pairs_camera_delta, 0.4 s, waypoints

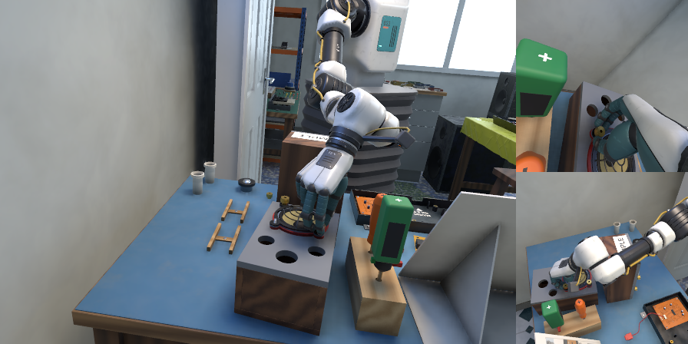R 119 96 654, -7 93 37, -66 23 -71, 15, tips 13 32 123, 24 63 125, 6 62 125, -10 43 56, -22 42 51. Base. Camera 456, 7 -93 -36

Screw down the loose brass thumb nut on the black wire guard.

position x=-2 y=-1 z=+1 rotation rx=+3.1 ry=-42.1 rz=-16.9 grip=+1 thumb thumb_x=+0 thumb_y=+0 thumb_z=+0 index index_x=+0 index_y=+0 index_z=+0 middle middle_x=+0 middle_y=+0 middle_z=+0 ring ring_x=+0 ring_y=+0 ring_z=+1 little little_x=+0 little_y=+0 little_z=+0 | base forward=+0 left=+0 turn_left=+0.0
